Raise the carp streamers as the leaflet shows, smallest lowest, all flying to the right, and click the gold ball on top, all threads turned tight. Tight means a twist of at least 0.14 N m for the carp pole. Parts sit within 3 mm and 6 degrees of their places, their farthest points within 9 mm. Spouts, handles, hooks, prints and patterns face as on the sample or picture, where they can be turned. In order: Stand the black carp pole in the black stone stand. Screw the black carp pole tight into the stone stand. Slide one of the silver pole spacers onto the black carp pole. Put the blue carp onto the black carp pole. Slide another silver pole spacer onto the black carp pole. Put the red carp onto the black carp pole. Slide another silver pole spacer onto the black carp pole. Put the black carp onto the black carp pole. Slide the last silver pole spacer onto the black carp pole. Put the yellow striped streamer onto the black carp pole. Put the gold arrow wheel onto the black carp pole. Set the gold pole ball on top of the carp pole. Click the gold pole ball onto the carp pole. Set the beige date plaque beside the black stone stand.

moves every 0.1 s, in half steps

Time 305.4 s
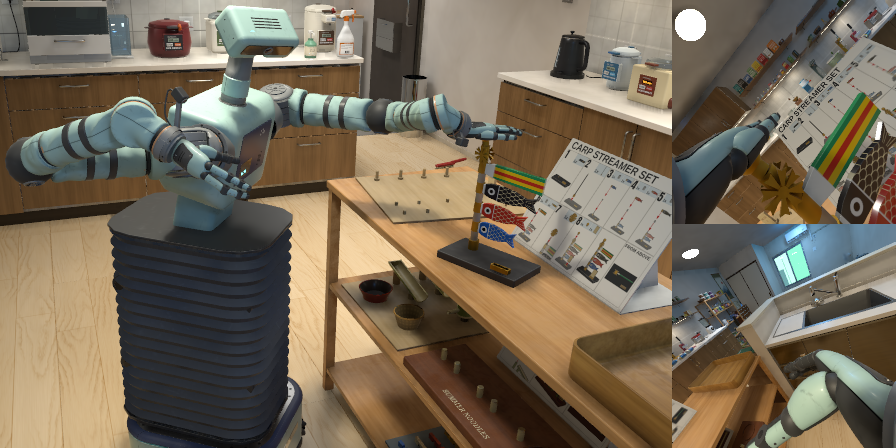C522 R464590535585539535529521407081t513490603i518589604m503590605e359599570 L598611643540589520419545461025t547413563i522379581m503371586e537602693

hold
hold
L503530499
L503532499
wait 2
L504518500
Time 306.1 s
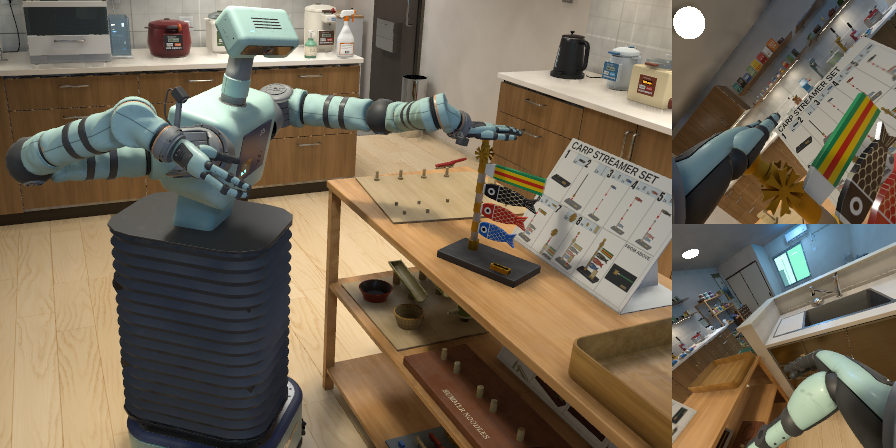C522 R464590535585539535529521406081t513490603i518589604m503590605e359599570 L598611643540590519419544461025t547413563i522379581m503371586e537602693

L504504500
L503482502
L501460503
L493450508496502495500
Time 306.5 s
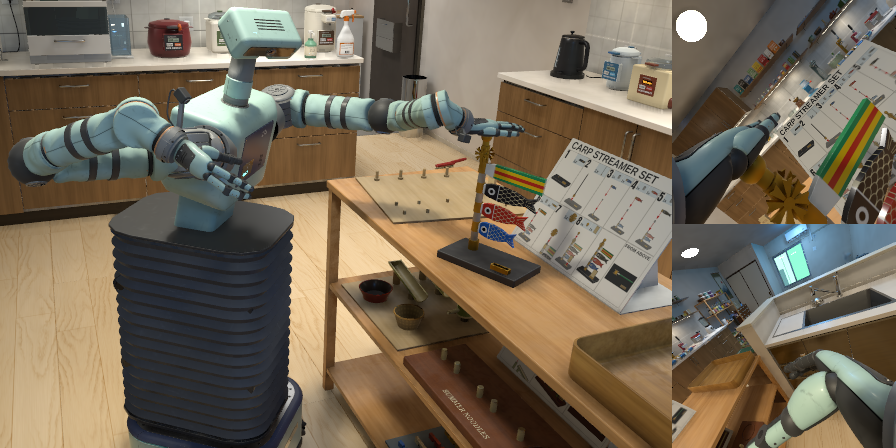C522 R465590534585540535529521407081t513490603i518589604m503590605e359599570 L600608643541589520420545461025t547413563i522379581m503371586e536600692

L487454511485506498500
L484462516475510500500e513488539
L485468519469512503500e514496549
L487472520466512504500
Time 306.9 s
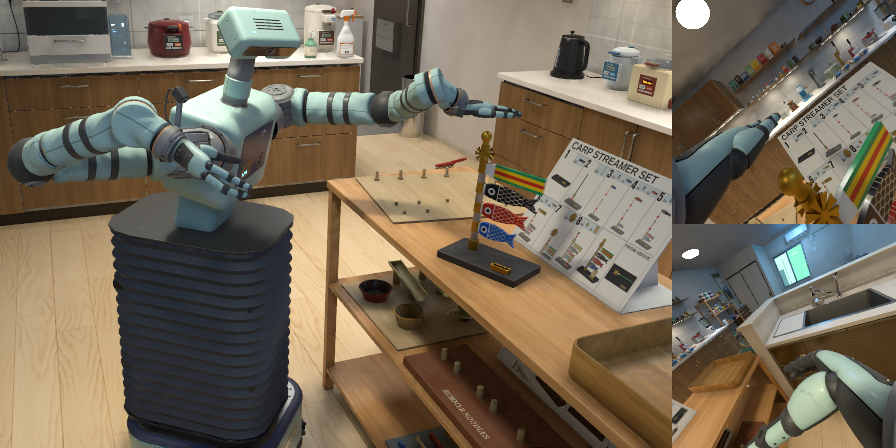C522 R464590534585539535529521407081t513490603i518589604m503590605e359599571 L597599644541591501417538460025t547413563i522379581m503371586e539598701

L486474517464512503500
L485476519464510503500
L485478519463510505500
L483482518463508505500
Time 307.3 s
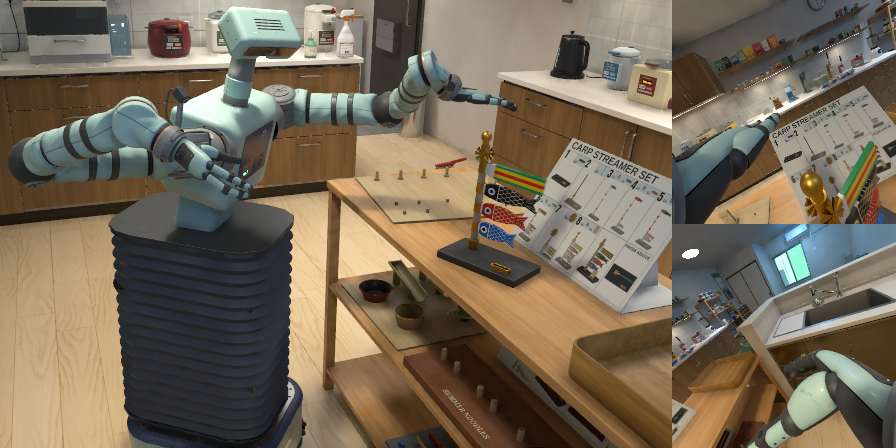C522 R464590534585539535529521407081t513490603i518589604m503590605e359599571 L594594647538588473413525458025t547413563i522379581m503371586e541601711

L485486519463506505500
L486492517461506504500
L486494517462506502500
L486498517464504503500
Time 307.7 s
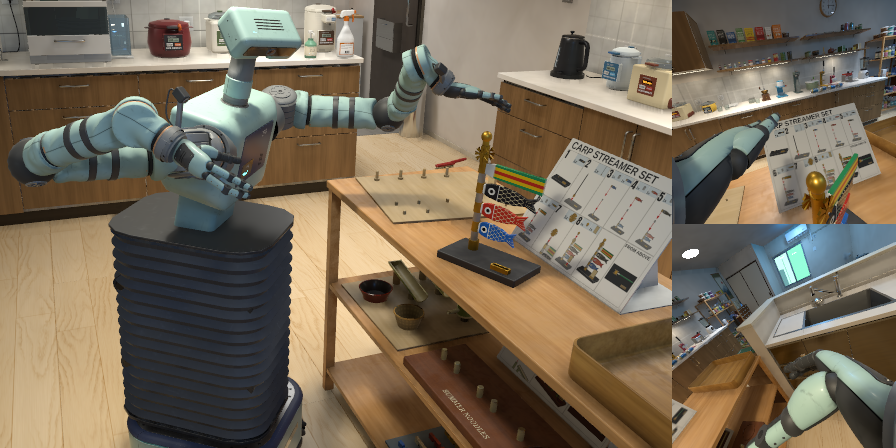C522 R464590534585539535529521407081t513490603i518589604m503590605e359599571 L590592650535577447410511457025t547413563i522379581m503371586e541607720

L486500517466502504500
L489502512474500502500
L492502510484500500500
hold
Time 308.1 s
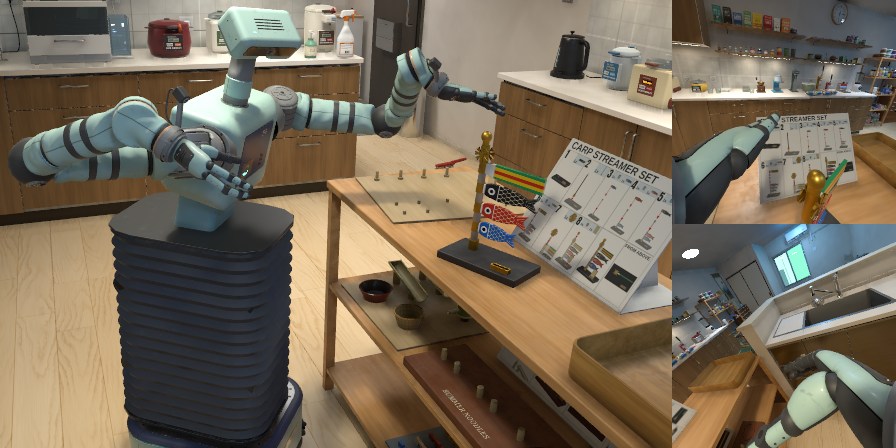C522 R464590534585539535529521407081t513490603i518589604m503590605e359599571 L588592652533565432410501457025t547413563i522379581m503371586e540613726

L496498503497500501500
hold
hold
L499498502
Lt507505503i500504505m500502502
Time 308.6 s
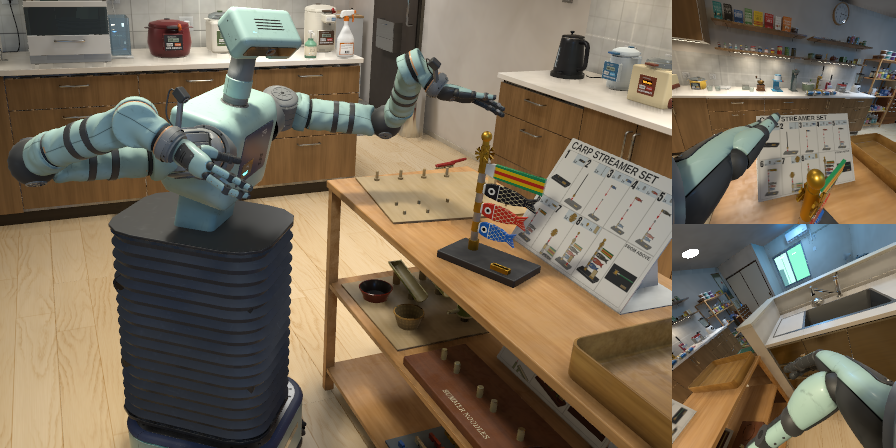C522 R464590534585540535529521407081t513490603i518589604m503590605e359599571 L588592651533565431410500457025t547413563i522379581m503371586e540613726

Lt519526516i499511511m501510509
Lt512552532i498523519m502522516
Lt485572538i498523516m502527514
Lt451574527i499516510m501527510
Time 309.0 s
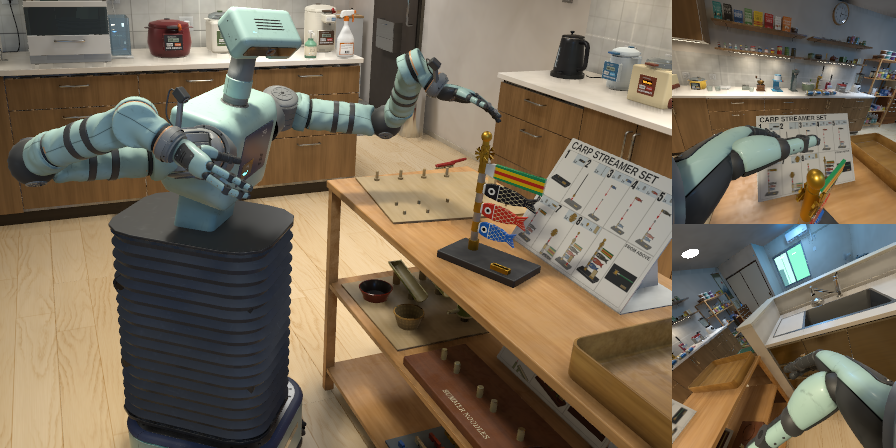C522 R464590534585540535529521407081t513490603i518589604m503590605e359599571 L588592651533565431410500457059t554471599i520402600m505396602e540613726

Lt454551511
Lt473523501i500506503m500510502
Lt492512497i500505502
L499498502t494499500i500510503m500505501
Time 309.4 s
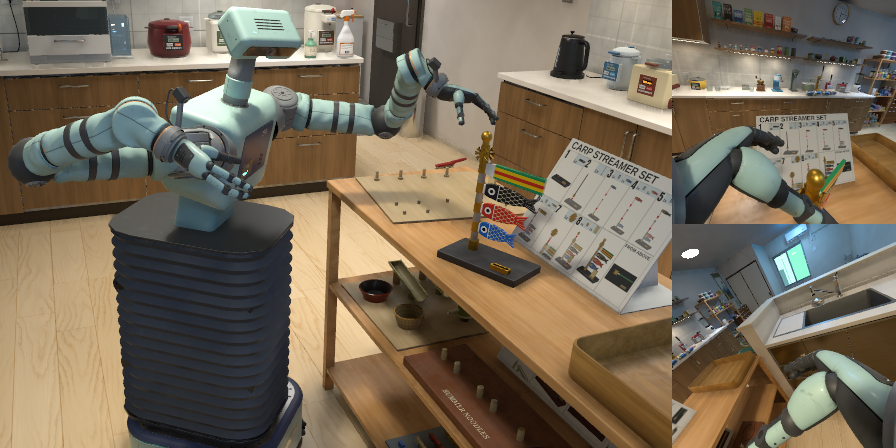C522 R464590534585540535529521407081t513490603i518589604m503590605e359599571 L588592651533565431410500457081t517508604i520410604m505410605e540613726

L504506493t495492500i500514502m500509500
L509512480502502501500t497488500i500515501m500512500
L512518470t499490500i500512500m500512500
L514522467t500491499i500511500m500512500
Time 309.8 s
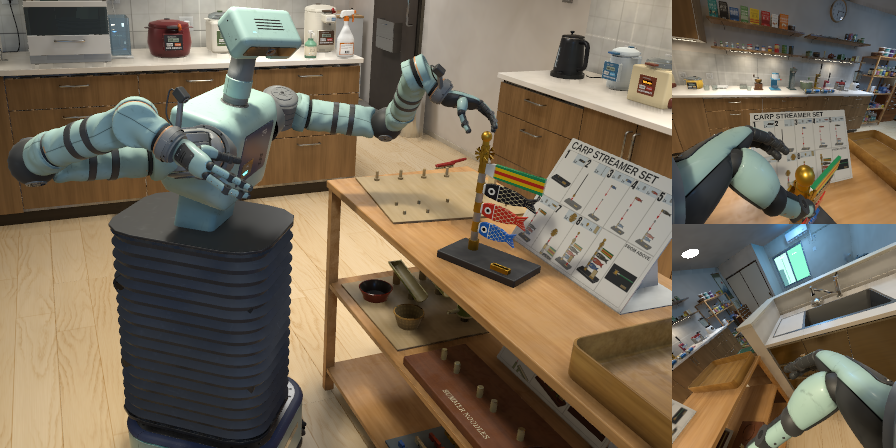C522 R464590534585540535529521406081t513490603i518589604m503590605e359599571 L590596646532566432409500458058t513496605i520427605m505424605e540614723

L513518473t500489500i500509500m500512500
L508510482t500495500i500504500m500507500
L503502495t500495500i500503500m500505500
L499500502t500499500m500501500
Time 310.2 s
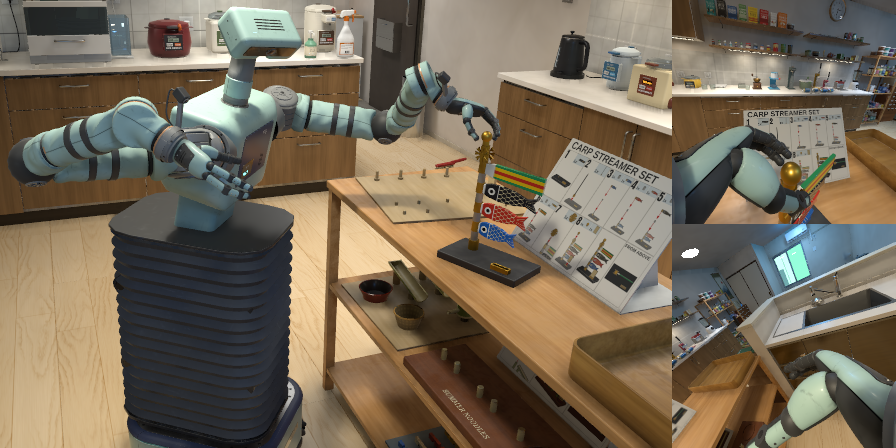C522 R464590534585540535529521407081t513490603i518589604m503590605e359599571 L592598642532566432409500457042t513488605i520434606m505433605e540615719

Lt500498500i500502500
Lt500497500i500504500m500505500
Lt500496500i500506500
Lt500496500i500506500m500505500
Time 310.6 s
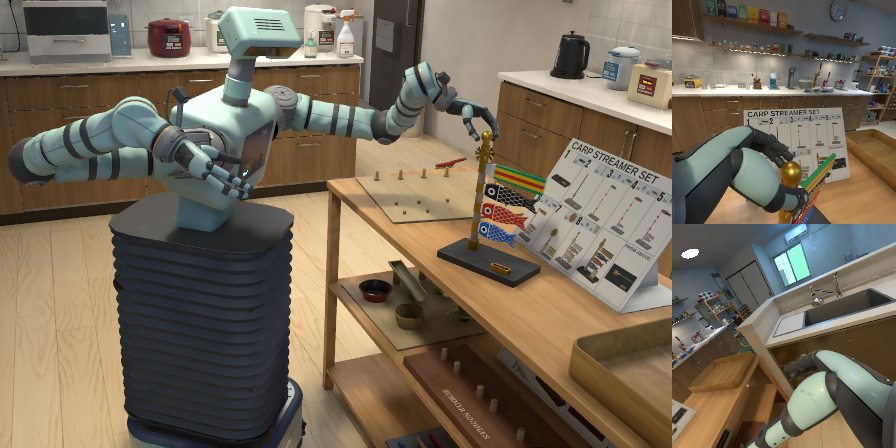C522 R464590534585540535529521407081t513490603i518589604m503590605e359599571 L592598642532566432410500457034t513485605i520439606m505437605e540615719

Lt500495500i500506500m500505500
Lt500495500i500506500m500505500
Lt500495500i500506500m500505500
Lt500495500i500501500m500505500
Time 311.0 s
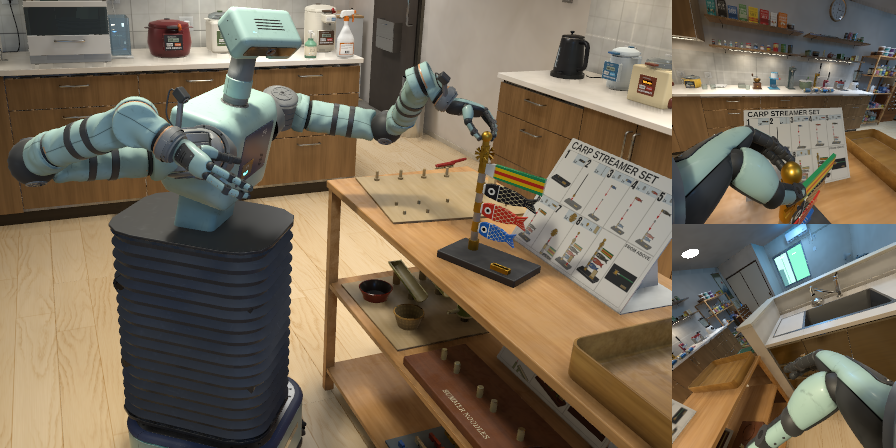C522 R464590534585540535529521407081t513490603i518589604m503590605e359599571 L592598642532566432410500457024t513480605i520444606m505443605e540615719

Lt500495500m500505500
Lt500495500m500505500
Lt500499499i500503499m500501499
Lt500497499i499505499m500501499
L499494502
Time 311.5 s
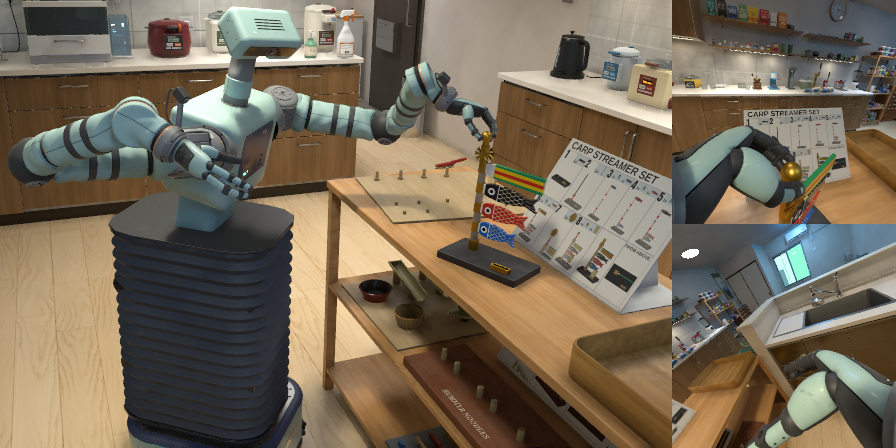C522 R464590534585540535529521407081t513490603i518589604m503590605e359599571 L592598642532566432410500457020t513478605i520445606m505446605e540615719

L497492501i499503499
L496490503
L496490503
L498490503
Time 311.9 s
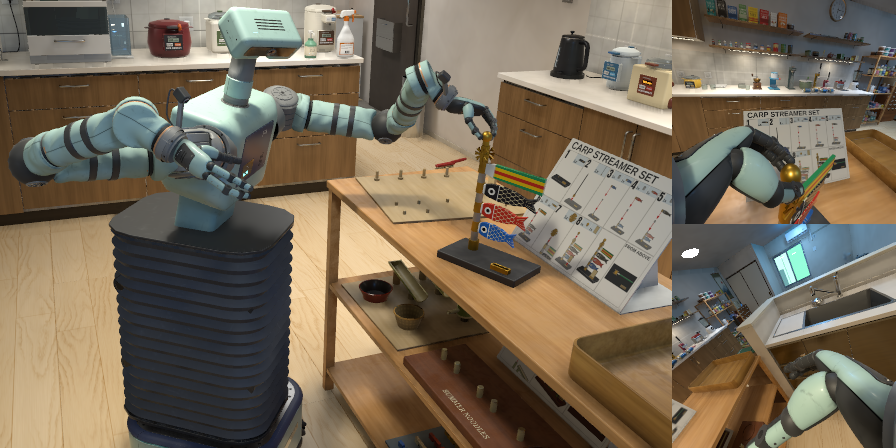C522 R464590534585540535529521407081t513490603i518589604m503590605e359599571 L592598642532566432410500457020t512478605i520445605m505445606e540615719

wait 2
L496496503
Lt501498499i500500501
Lt500499500i500500501m500501500
Lt500501500i500500499m500499500
Lt500502500i500499499m500499500
Lt500503500i500498499m500498499
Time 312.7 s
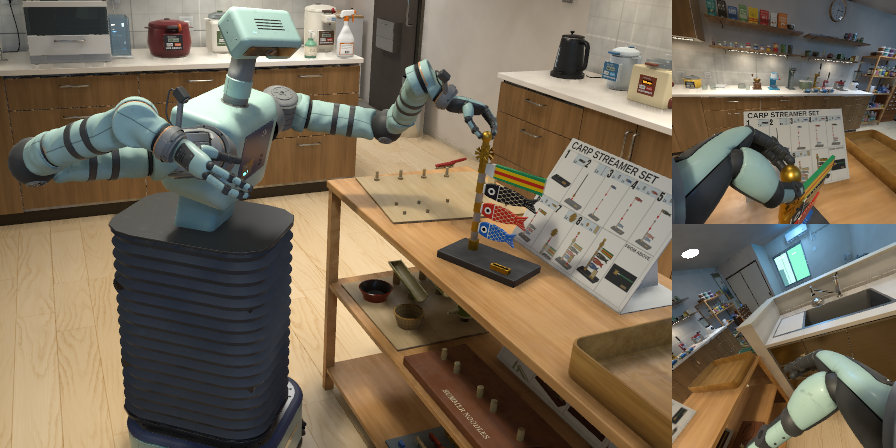C522 R464590534585540535529521407081t513490603i518589604m503590605e359599571 L592597642532566432410500457021t513478604i520445605m505443606e540614719

Lt500503500i500497500m500498499
Lt500506500i500494500m500494499
Lt500506500i500492501m500492500
Lm500495500
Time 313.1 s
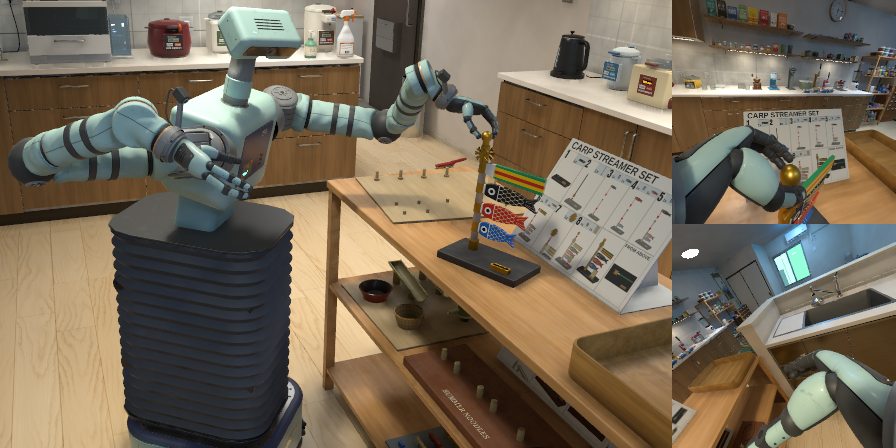C522 R464590534585540535529521407081t513490603i518589604m503590605e359599571 L592597642532566432409500457033t512483604i520439605m505437605e540614719

hold
hold
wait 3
L497496505
L494492510
